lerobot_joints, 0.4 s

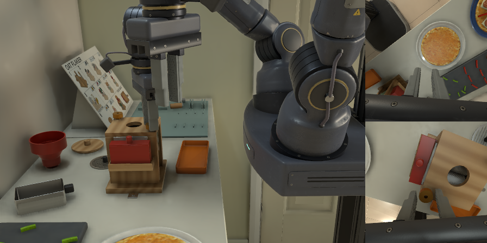R joints -23 54 31 87 -43 67 -133, 408 104 1009, 0 0 -100, 41 -91 0, 33. L joints -3 -4 -14 106 -22 75 -45, 340 350 1142, 0 0 -100, 64 77 0, 19. Torso joints 580. Base. Camera 288 909 1304, 5 -94 -34, -100 -4 -4
{"right_j1.pos": -22.7, "right_j2.pos": 54.2, "right_j3.pos": 31.5, "right_j4.pos": 87.1, "right_j5.pos": -43.0, "right_j6.pos": 67.2, "right_j7.pos": -132.8, "right_grip.pos": 30, "left_j1.pos": -3.1, "left_j2.pos": -3.6, "left_j3.pos": -13.8, "left_j4.pos": 105.7, "left_j5.pos": -21.5, "left_j6.pos": 74.9, "left_j7.pos": -45.0, "left_grip.pos": 17, "t1.pos": 579.6, "forward.pos": 0.0, "left.pos": 0.0, "turn_left.pos": 0.0}

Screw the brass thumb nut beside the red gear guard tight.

{"right_j1.pos": -20.7, "right_j2.pos": 55.3, "right_j3.pos": 34.9, "right_j4.pos": 87.0, "right_j5.pos": -45.7, "right_j6.pos": 68.8, "right_j7.pos": -149.4, "right_grip.pos": 19, "left_j1.pos": -3.1, "left_j2.pos": -3.6, "left_j3.pos": -13.8, "left_j4.pos": 105.7, "left_j5.pos": -21.5, "left_j6.pos": 74.9, "left_j7.pos": -45.0, "left_grip.pos": 17, "t1.pos": 579.6, "forward.pos": 0.0, "left.pos": -0.1, "turn_left.pos": 0.0}
